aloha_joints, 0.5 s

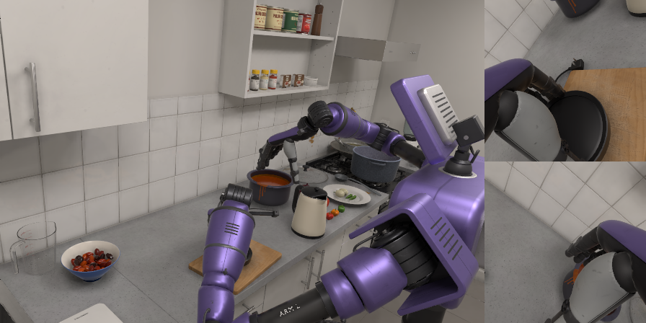R joints 97 30 -73 109 62 -98 73, 756 -122 268, 0 0 -100, 100 0 0, 168, tips 26 -18 216, 37 182 218, 7 183 219, -22 184 213, -49 181 180. L joints 44 44 -34 123 58 -83 15, 673 244 57, 2 -2 -100, -77 63 -2, 168, tips 27 18 216, 36 -176 220, 7 -183 219, -22 -178 213, -49 -177 182. Torso joints 467. Camera -146 1219 875, 60 -72 -34, -74 -66 10
[0.771, 0.764, -0.599, 2.155, 1.004, -1.456, 0.265, 1.00, 0.027, 0.018, 0.216, 0.036, -0.176, 0.220, 0.007, -0.183, 0.219, -0.022, -0.178, 0.213, -0.049, -0.177, 0.182, 1.686, 0.529, -1.276, 1.905, 1.087, -1.706, 1.268, 1.00, 0.026, -0.018, 0.216, 0.037, 0.182, 0.218, 0.007, 0.183, 0.219, -0.022, 0.184, 0.213, -0.049, 0.181, 0.180, 0.467]

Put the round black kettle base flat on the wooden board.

[0.838, 0.749, -0.588, 2.139, 1.048, -1.507, 0.272, 0.93, 0.027, -0.003, 0.221, 0.038, -0.169, 0.223, 0.006, -0.172, 0.221, -0.022, -0.178, 0.213, -0.049, -0.178, 0.182, 1.685, 0.529, -1.276, 1.905, 1.087, -1.706, 1.268, 1.00, 0.026, -0.018, 0.216, 0.037, 0.182, 0.218, 0.007, 0.183, 0.219, -0.022, 0.184, 0.213, -0.049, 0.181, 0.180, 0.468]
